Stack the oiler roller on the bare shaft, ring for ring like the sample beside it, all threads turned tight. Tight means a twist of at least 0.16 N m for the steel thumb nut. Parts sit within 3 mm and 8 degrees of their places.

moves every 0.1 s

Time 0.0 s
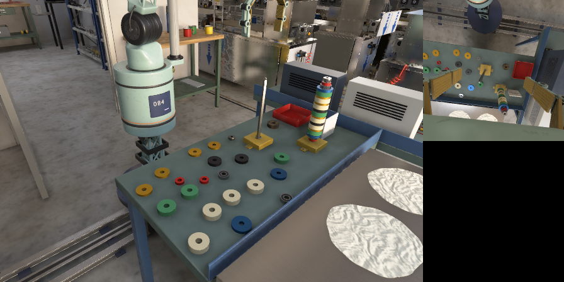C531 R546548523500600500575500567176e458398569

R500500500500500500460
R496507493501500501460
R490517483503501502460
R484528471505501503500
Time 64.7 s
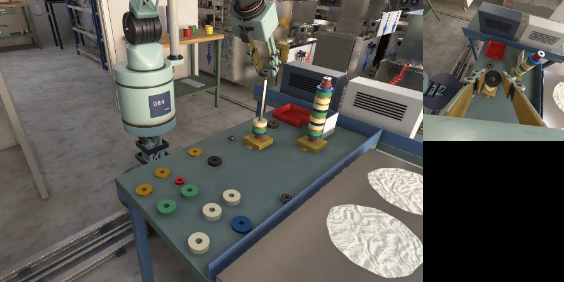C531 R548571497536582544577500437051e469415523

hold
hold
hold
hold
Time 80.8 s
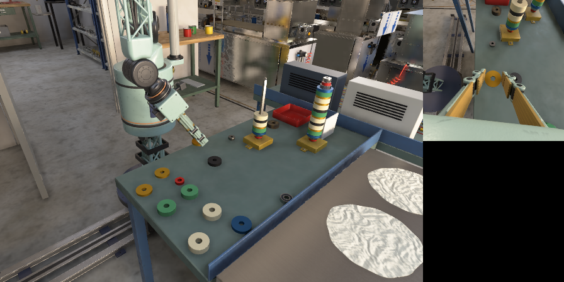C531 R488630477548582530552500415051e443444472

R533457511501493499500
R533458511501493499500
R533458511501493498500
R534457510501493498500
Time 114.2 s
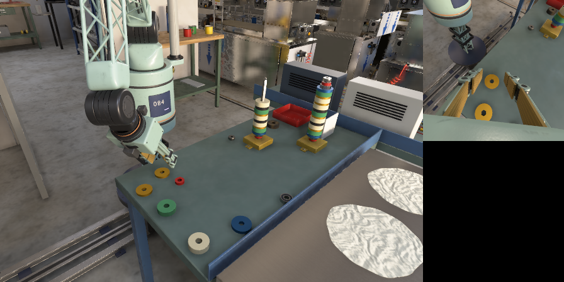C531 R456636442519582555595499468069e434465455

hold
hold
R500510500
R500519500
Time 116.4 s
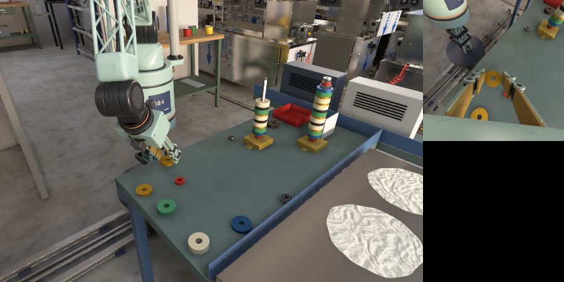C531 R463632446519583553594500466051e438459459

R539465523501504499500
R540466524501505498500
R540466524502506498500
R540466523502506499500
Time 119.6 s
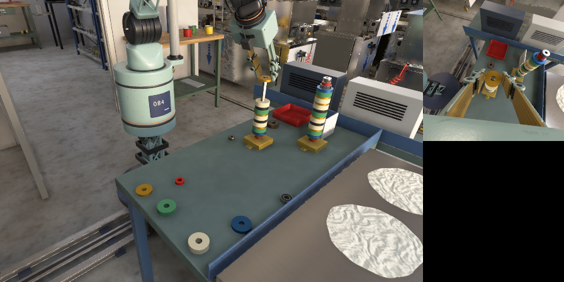C531 R548577497535582546579500438051e472418519

R500525500
R500533500
R500539500
R500534500
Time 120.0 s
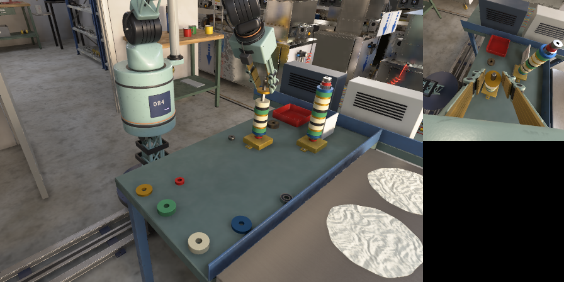C531 R548590497535582546579501438051e477424513

R499525500
R499513500
R500505500499500500514
hold
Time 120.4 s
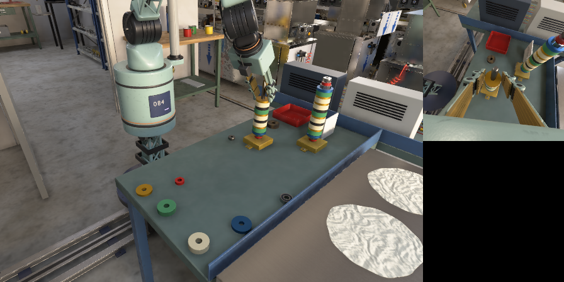C531 R548597497536582545578500438051e480427509

hold
R500500500
hold
hold
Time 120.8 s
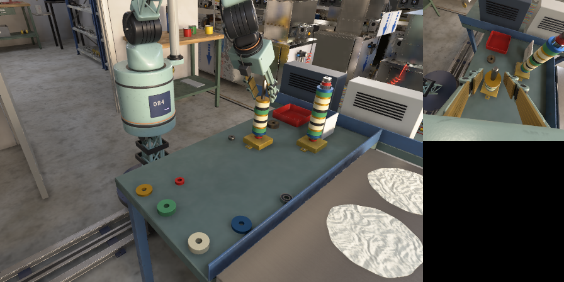C531 R548597497535582545579500438065e480427509

R490496488
R480492474500500500505
R473495459
R473502452
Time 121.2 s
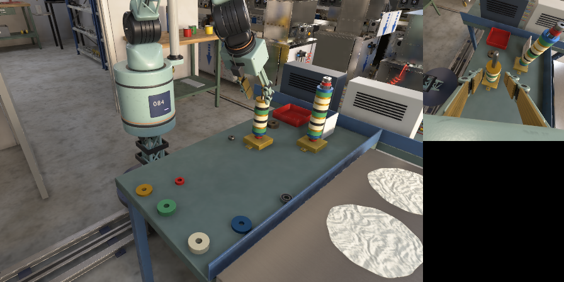C531 R540595486536582545578500438070e475427505

R475511449500501501500
R476516448
R479520448499501500500
R479521447499501500500
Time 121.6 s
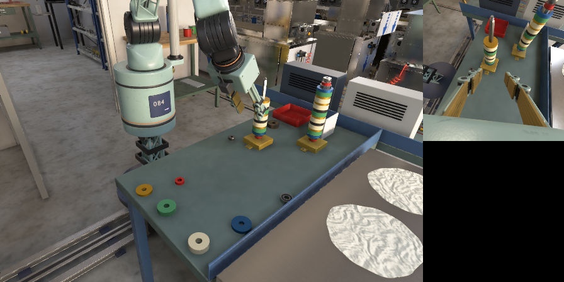C531 R531601464536581545578500437070e469436491

R478520447
R479519447499502501500
R479520447
R479520448499502500500
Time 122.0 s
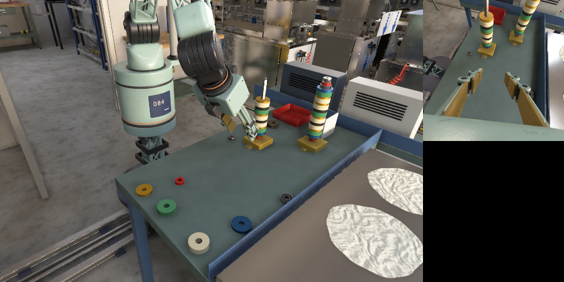C531 R522609443536581545577501436070e464447476

R479521447498502500500
R479520447498502500500
R479519447
R479520447498502500500
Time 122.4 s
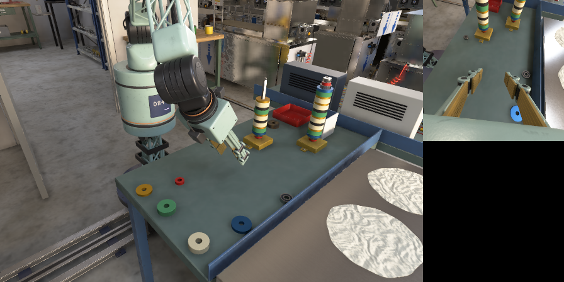C531 R513616421537581545576501435070e458460463

R479520447
R479520447498502500500
R479521447
R479521448499502500500
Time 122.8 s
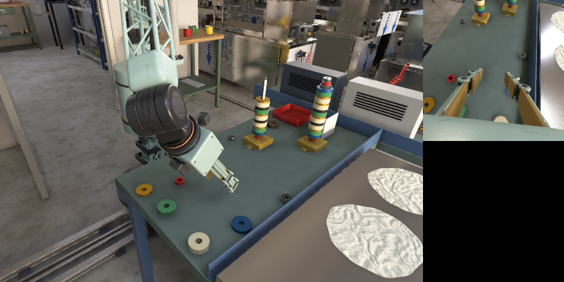C531 R504624400538581544575501434070e452476451

R480520447
R479520447498502500500
R480520448498503499500
R481519451
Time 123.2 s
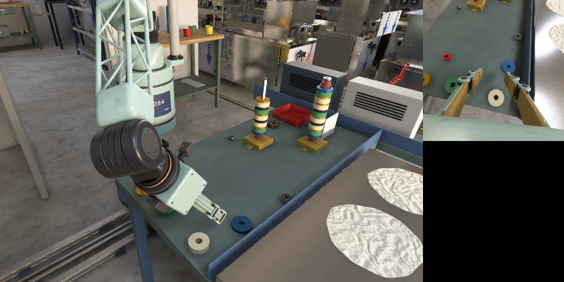C531 R495632378538581544574501433070e446496440

R484517460
R489512472
R495506484498502500500
R499503493
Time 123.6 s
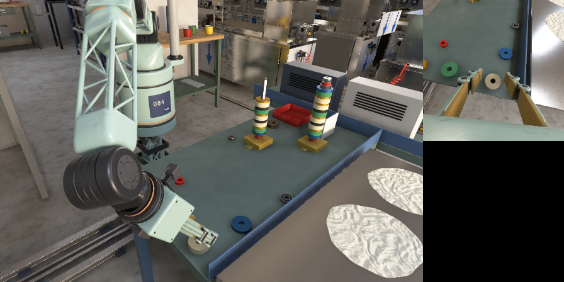C531 R491636368539581543573501432070e442510435

R501501498
hold
hold
hold
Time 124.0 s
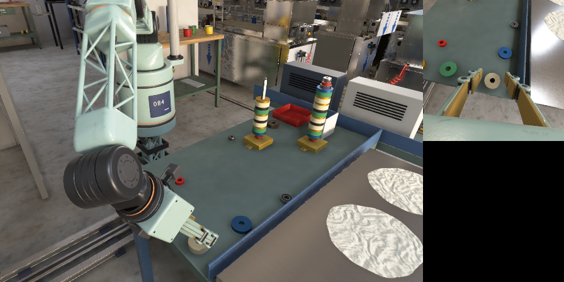C531 R491636368539582542573500431070e442510435

hold
hold
R500510500
R500519500
R500523500
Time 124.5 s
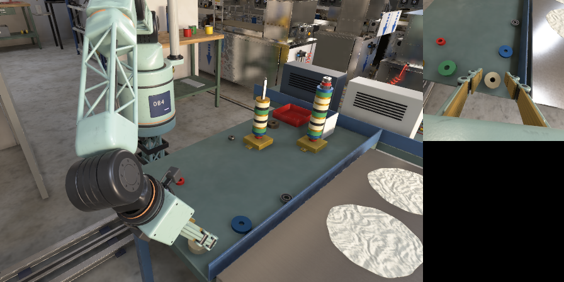C531 R491640368539582542573500431070e442512434

R500518500
R500510500
R501504500
R500500500
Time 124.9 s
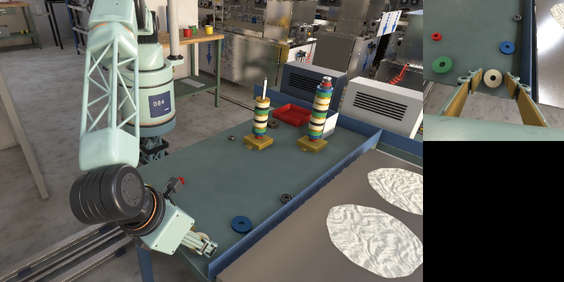C531 R491645368539582542573500431070e442516433

R500501500500500500475
hold
hold
hold
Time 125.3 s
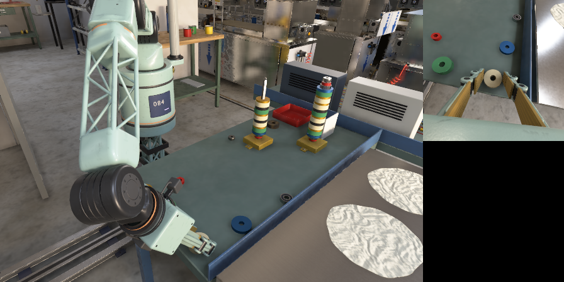C531 R491645368540582542573500431054e442516433

hold
hold
hold
R500500500500500500490
hold
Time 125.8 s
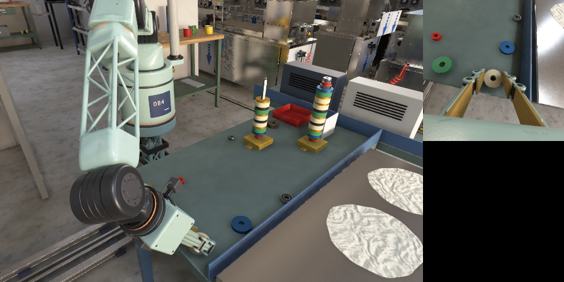C531 R491645368540582542573500431053e442516433

hold
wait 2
R501485503
R504470509
R510462524499499501500
